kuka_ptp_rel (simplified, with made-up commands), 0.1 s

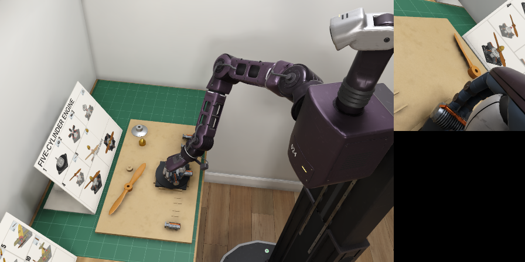R joints 40 63 -99 98 -11 -36 104, 384 -294 72, 2 0 -100, 100 -2 2, 19, tips 12 21 105, 20 52 106, 6 52 105, -8 35 47, -18 35 43. Torso joints 870. Base. Camera 549 476 1179, -20 -65 -73, -97 24 5

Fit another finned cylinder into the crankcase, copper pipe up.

PTP_REL {A1 -0.03, A2 -0.13, A3 -0.02, A4 -0.37, A5 0.04, A6 0.40, A7 -0.02}
GRIP(4.0)
